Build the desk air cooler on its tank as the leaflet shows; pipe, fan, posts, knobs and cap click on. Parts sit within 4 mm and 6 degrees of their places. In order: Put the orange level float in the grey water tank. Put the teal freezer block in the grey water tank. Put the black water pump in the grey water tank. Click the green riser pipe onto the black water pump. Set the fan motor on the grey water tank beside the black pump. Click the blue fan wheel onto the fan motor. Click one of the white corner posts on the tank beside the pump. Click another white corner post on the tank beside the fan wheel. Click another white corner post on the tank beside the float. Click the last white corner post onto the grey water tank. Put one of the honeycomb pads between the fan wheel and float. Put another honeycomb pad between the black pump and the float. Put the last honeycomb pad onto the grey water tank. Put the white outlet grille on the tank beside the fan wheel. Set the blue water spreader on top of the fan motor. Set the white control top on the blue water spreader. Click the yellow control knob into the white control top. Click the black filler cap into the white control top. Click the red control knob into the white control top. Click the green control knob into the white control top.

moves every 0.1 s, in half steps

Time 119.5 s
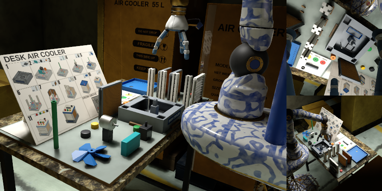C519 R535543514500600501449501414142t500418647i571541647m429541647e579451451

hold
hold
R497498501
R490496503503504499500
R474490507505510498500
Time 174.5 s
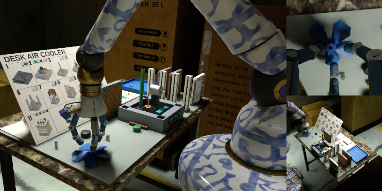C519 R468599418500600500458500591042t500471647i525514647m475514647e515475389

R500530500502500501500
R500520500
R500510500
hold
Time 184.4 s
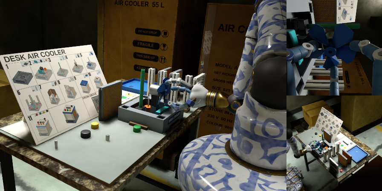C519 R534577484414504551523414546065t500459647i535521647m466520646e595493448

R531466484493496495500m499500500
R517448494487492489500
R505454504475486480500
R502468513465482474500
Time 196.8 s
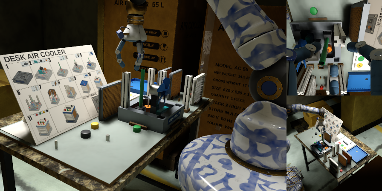C519 R496553489497600499452499588058t500462647i532518647m468518647e534473419

R603490550501500498500
R615502557
R619508560501498498500
R619512560
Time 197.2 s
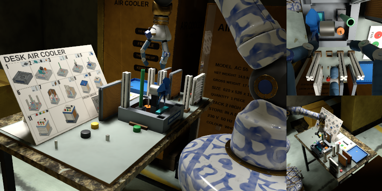C519 R521554502498600500451500587065t500459647i535520647m465520647e542472424

R617514560
R617516558501500498500
R612518556
R595520548
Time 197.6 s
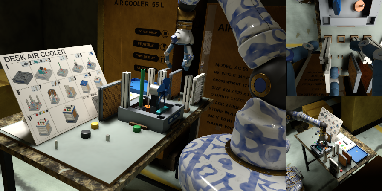C519 R546557514499600499451500587065t500459647i535520647m465520647e551476433

R579522540503500499500
R549526524
R522528510
R507518505
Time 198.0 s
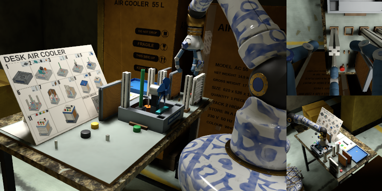C519 R555563519499600500451499587065t500459647i535520647m465520647e555480439

hold
hold
hold
R498526499t500505500i496497500m504498500
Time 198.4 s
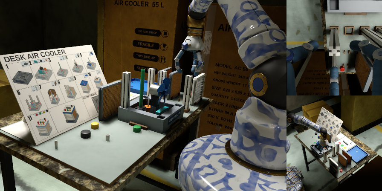C519 R555564519499600501451499587065t500459647i535520647m465520647e555481439

R499556497501500498500
R500574500t500505500i496497500m504498500
R500578500t500505500i495498500m504497500
R500578500t500505500i495498500m504497500
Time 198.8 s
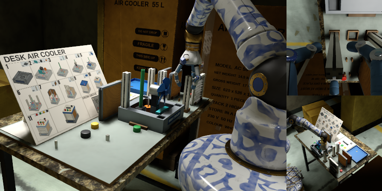C519 R555580519500600500451500587052t500466647i529517647m470517647e554485442

R501570498t500505500i495498500m504497500
R500552500500500500500t500505500i496497500m504498500
R500534500t500505500i496497500m504498500
R500516500t500505500i496497500m504498500
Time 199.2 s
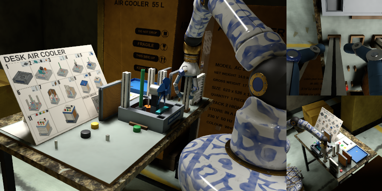C519 R555591519500600500451500587040t500473647i524514647m474514647e553490445

Rt500505500i495498500m504498500
Rt500505500i495498500m504498500
Rt500505500i495497500m504498500
Rt500505500i496497500m504498500
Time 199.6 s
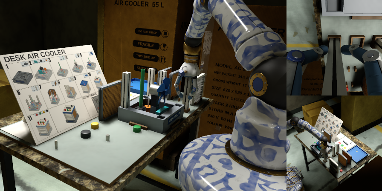C519 R555591519500600500451500587029t500479647i519511647m479512647e553490446

Rt500505500i495497500m504498500
Rt500499500i500499500m504498500
Rt500502499i497498498m501499499
Rt500511495i486492493m512493494
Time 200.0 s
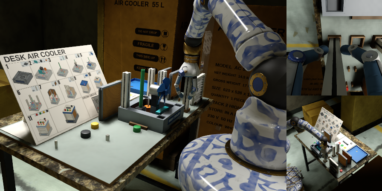C519 R555591519500600500451500587026t500479647i518511647m481511647e553490445

Rt500521490i476486486m521488487
Rt500522489i474484484m524486485
Rt500517491i479486487m519489489
R500494500t500516492i480485487m518490490
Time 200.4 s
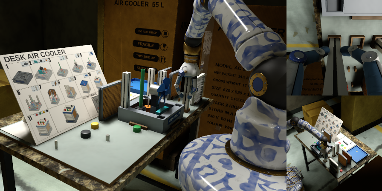C519 R555591519500600500451500587023t500482646i516512646m483510646e553490446

R500472500
R501446498
R498418495
R493400489t500518491i479483486m520490489
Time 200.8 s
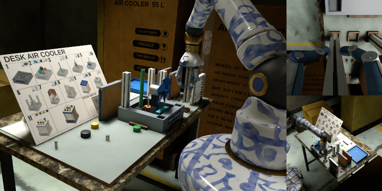C519 R555577518500600501451500587023t500482646i517511647m483510646e554485442

R486388476t500520490i476482484m523488487
R478386462t500522488i474480481m525487484
R466398441t500523487i472480479m526486483
R454416422
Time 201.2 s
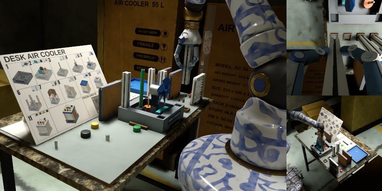C519 R549554508500600501451499587022t500482646i517511646m484510645e554472430

R443438407497498501500m525486484
R439456399
R437470394
R437482392
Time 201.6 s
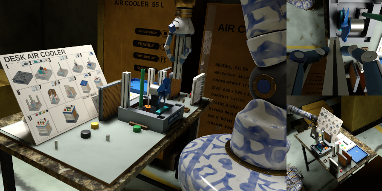C519 R536545486500600501450499587022t500482646i517511646m484510645e554460411

R440508397i473479479
R443536405
R455570426
R470594449
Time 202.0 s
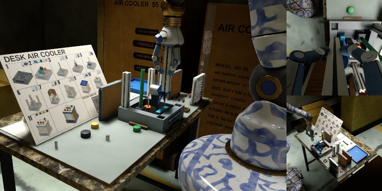C519 R525556468500600500450500587022t500482646i517510646m485510645e555456400

R482598472499498502500
R492586486
R498564495m523486485
R501544498
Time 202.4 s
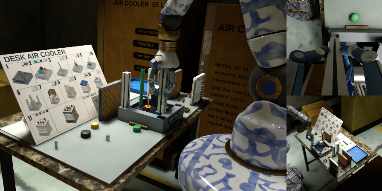C519 R523573465499600500450500586022t500482646i517510646m485510645e550459405

R502522501500500500500
Rt500521489i475480482m520487488
Rt501517492i480483487m515490492
hold
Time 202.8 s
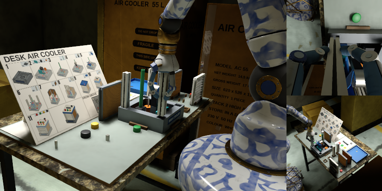C519 R523574465500600500450500586022t500481647i517510647m484510645e549460406

R500500500
R500502500497502501500t501518491i481482487
R502506501495504502500
R501508503
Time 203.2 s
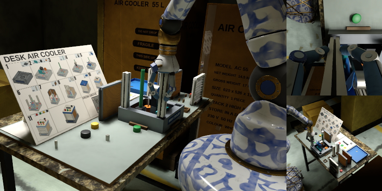C519 R524575465499600498451501587022t500481647i517510647m484510646e548460407

R501510503497500501500
R500510500
R500510500
R500510500
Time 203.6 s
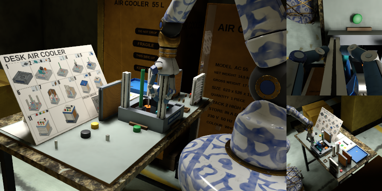C519 R524578465498600497451502587022t500481647i517510647m484510645e548461409

R500512500
R500512500
R500510500
R501510498t501518490i480482486m514491492
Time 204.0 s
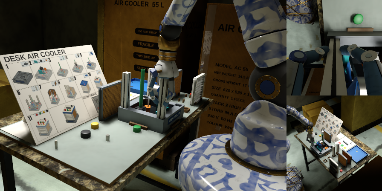C519 R523580465498600497451502587022t500481647i517510647m484510645e547462410

R501510498
R500510500e489506500
R500510500
R500510500
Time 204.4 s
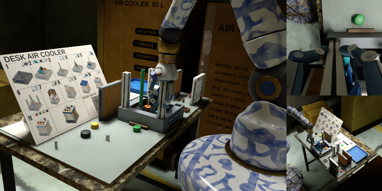C519 R523583465498600497451501587022t500481646i517510647m484509645e545463411

R502512501
R500512500
R501516498t501521489i478481484m515490491
R501520498t501523488i475480482m518488490
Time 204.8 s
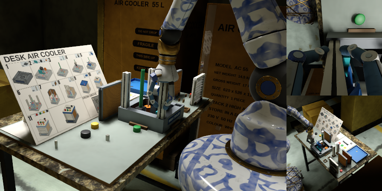C519 R524584465498600498451501587022t500481646i517510646m485509645e545464412

R501522498t500524487i471484480m524486483
R501526498i471484481
R501530498m524486484
hold
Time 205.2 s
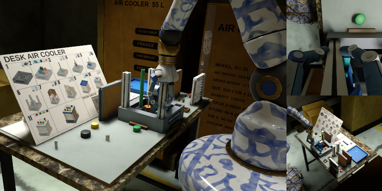C519 R524584465498600498451501587021t500481646i516510646m485509644e544464412

R499500502
R498500499
R500504500
hold
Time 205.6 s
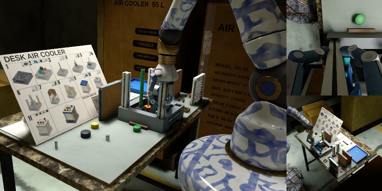C519 R524584466498600497451502587021t500481646i516511646m485509644e545464411

R500504500
hold
R501504498t500517492i479487488m517489490
R501502498t500505498i494496497m505497497
R501500498t500499500i501500500m499500500
R501500498t500499500i501500500m499500500
Rt500499500i501500500m499500500
Rt500498500i501501500m499501500
Rt500493499i506503499m494503500
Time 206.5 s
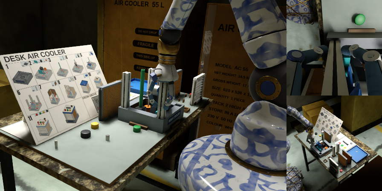C519 R524583465498600497451502587028t500478646i519513647m482511645e545464411

Rt500487500i512506500m486507501
R501496498t500484500i515508500m483509501
R501476498t500488501
R500454500i506503500
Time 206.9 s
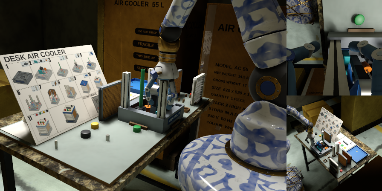C519 R524580465498600497451502587062t500461647i534520647m466520646e546463410

R499442502t500497500
R500438500
R500436500m500500501
R500436500
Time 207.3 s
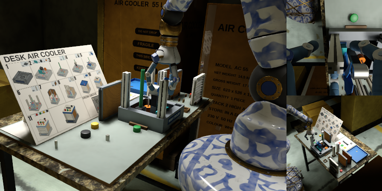C519 R524566465498600497451501587065t500459646i535520647m465521647e550459404

R500436500
R492438497500502500500
R468444484501512498500
R443456471501522498500
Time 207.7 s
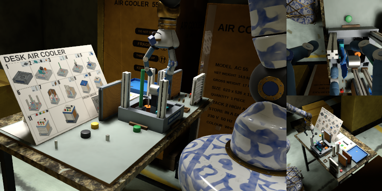C519 R519553463498600498457501590065t500459646i535520647m465521647e554456399

R424468464501528498500
R420478462501528498500
R431484466500522500500
R451488476500514500500
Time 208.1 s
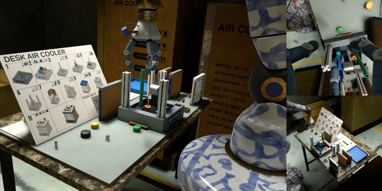C519 R504549456499600499472501596065t500459646i535520647m465521647e551456395

R475494487500508500500
hold
R500500500499500502500
hold
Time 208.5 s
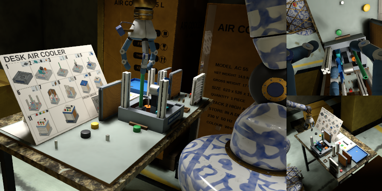C519 R501548454499600499476501597065t500459646i535520647m465521647e550456395

hold
hold
B501495500
B502487500
B504478500
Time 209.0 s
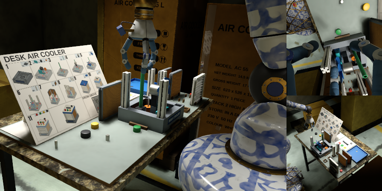C519 R502548456499600499476501597065t500459646i535520647m465521647e551456397

B506471500
B507463500
B508456500
B509450500
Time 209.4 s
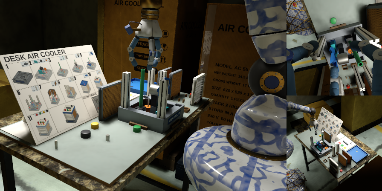C519 R507548471499600499476501597065t500459646i535520647m465521647e556456412

B510446499
B511441499
B512438500
B512437500
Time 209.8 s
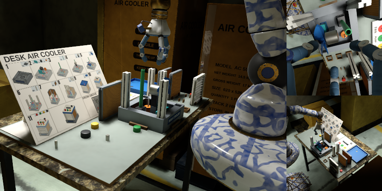C519 R516548496499600499476501597065t500459646i535520647m465521647e565456436

B512437500
B512437500
B512438500
B511441500
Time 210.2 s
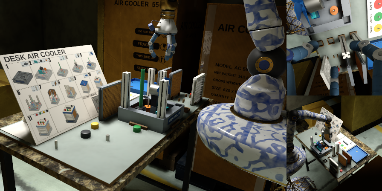C519 R526548522499600499476501597065t500459646i535520647m465521647e575456463

B510445499
B510449499
B509456500
B507463500
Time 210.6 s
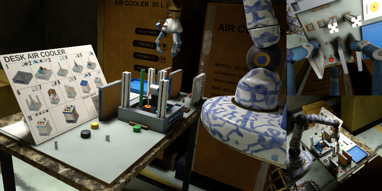C519 R534548544499600498476501597065t500459646i535520647m465521647e582456484

B505470500
B504478500
B503486500
hold
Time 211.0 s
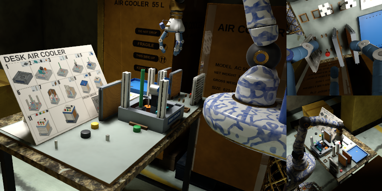C519 R537548554499600499476501597065t500459646i535520647m465521647e586456494

hold
hold
hold
hold
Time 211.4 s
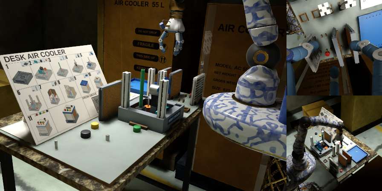C519 R537548554499600499476501597065t500459646i535520647m465521647e586456494

R478512490500506500500
R454526479500514500500
R434538470501522498500
R425542466503526499500
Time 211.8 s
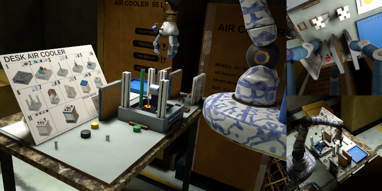C519 R529553550499600499486501599065t500459646i535520647m465521647e581458495

R429540468503524499500
R442536472502520501500
R460530481501512503500
R476526489499506502500
